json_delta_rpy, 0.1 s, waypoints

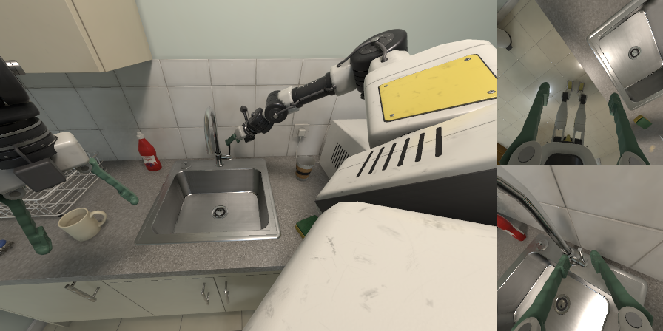R 714 -556 172, 75 -7 -65, -15 -99 -6, 45. L 514 -2 308, 0 0 -100, 0 -100 0, 124. Camera 163 -64 586, 53 -58 -62, -74 -67 0

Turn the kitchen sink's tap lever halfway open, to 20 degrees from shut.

{"right": {"position": {"x": 6.3, "y": 0.4, "z": -5.1}, "rotation": {"roll": 0.1, "pitch": -0.9, "yaw": 0.1}}, "left": {"position": {"x": -0.4, "y": 0.3, "z": 0.1}, "rotation": {"roll": 0.0, "pitch": 0.1, "yaw": 0.0}}}
